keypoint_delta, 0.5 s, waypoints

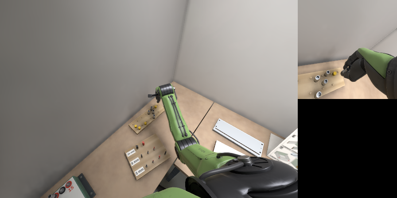R 66 608 531, 0 100 3, -5 -3 100, 6, tips 15 37 123, 24 57 125, 6 58 125, -10 41 56. Base. Head -17 49. Camera 755, 0 75 66, 100 0 0

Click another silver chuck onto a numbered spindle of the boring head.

R488498505499499505499500493t502514495i498492497m500493497r500500500 B500500500 E501500
